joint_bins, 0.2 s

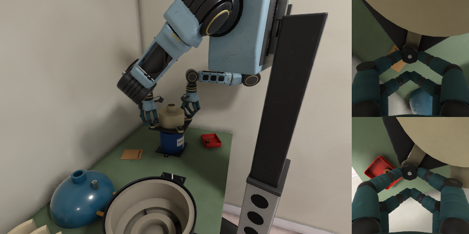R joints 4 30 -34 109 27 -94 37, 361 -180 192, 0 0 -100, 100 3 0, 19, tips 19 -18 130, 19 17 131, -19 5 125, -19 -5 126. L joints 43 14 -67 73 45 -83 36, 465 53 191, 0 0 -100, -96 27 0, 19, tips 18 17 129, 19 -19 131, -19 -5 125, -19 5 125. Torso joints 929. Base. Camera -152 631 594, 56 -73 -40, -80 -61 -1

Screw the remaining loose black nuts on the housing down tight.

126 126 131 129 125 127 138 9 128 126 131 128 131 132 128 131 133 128 124 133 130 128 126 126 130 129 116 10 128 129 129 128 127 129 128 127 129 128 129 130 128 128 128 128
